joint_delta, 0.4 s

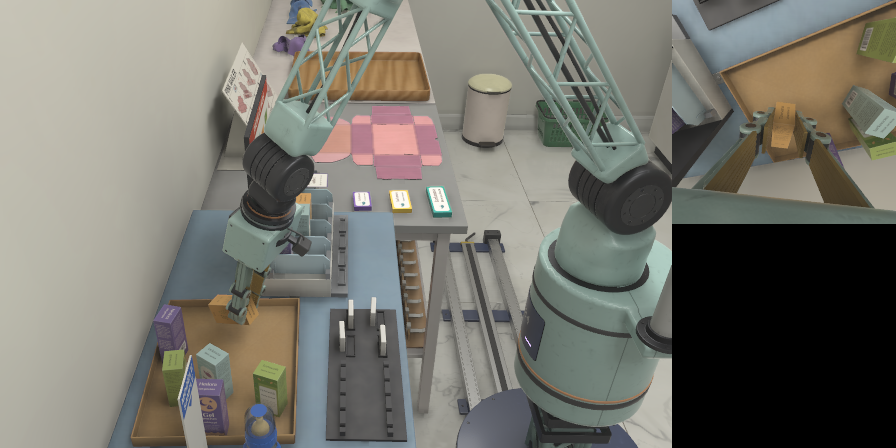R joints -15 32 119 -33 20 72, 738 130 85, 25 -12 -96, 43 90 -1, 33. Torso joints 63. Camera 556 1067 914, 1 -83 -56, -100 -1 0

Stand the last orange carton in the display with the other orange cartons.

R531507455753571144497
